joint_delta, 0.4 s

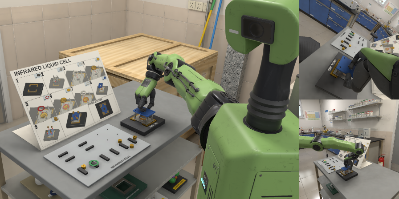R joints -64 92 17 101 54, 179 -695 62, -6 4 -100, 69 72 -1, 6, tips 18 32 107, 18 61 108, 6 45 64, -10 43 56. Torso joints 628. Base. Camera 320 457 658, -12 -90 -42, -99 10 7

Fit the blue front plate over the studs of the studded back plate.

R501497509489502494t501511495i502490495m500500500r500500501 B500500500
